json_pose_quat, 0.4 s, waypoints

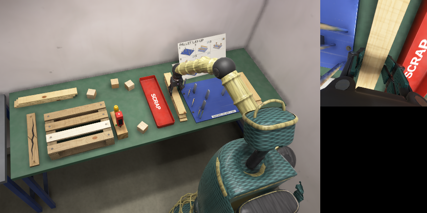R 871 -23 62, -1 0 -100, 6 100 0, 54. Base. Camera -227 582 1568, 53 -24 -81, -32 -94 7
{"arm": {"position": [0.871, -0.023, 0.062], "rotation": [0.003, -0.028, -1.000, 0.002], "gripper": 0.054}, "base": [0.000, 0.000, 0.000]}

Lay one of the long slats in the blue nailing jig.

{"arm": {"position": [0.858, -0.043, 0.145], "rotation": [0.002, -0.132, -0.991, 0.004], "gripper": 0.042}}
